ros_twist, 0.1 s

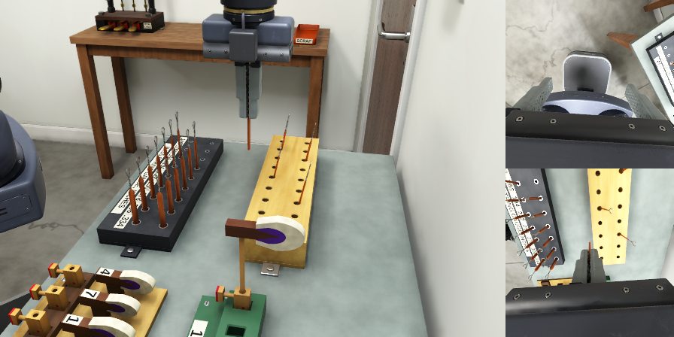R 379 -502 185, 0 0 -100, 65 -76 0, 2. L 377 -5 286, 0 0 -100, 0 -100 0, 110. Camera 23 -953 417, 54 68 -50, 78 -63 0

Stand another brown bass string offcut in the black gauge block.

right_twist: {linear: {x: 0.023, y: 0.225, z: -0.039}, angular: {x: 0.00, y: 0.00, z: 0.00}}
right_gripper: {position: 0.000}
left_twist: {linear: {x: 0.000, y: 0.000, z: 0.000}, angular: {x: 0.00, y: 0.00, z: 0.00}}
left_gripper: {position: 0.110}
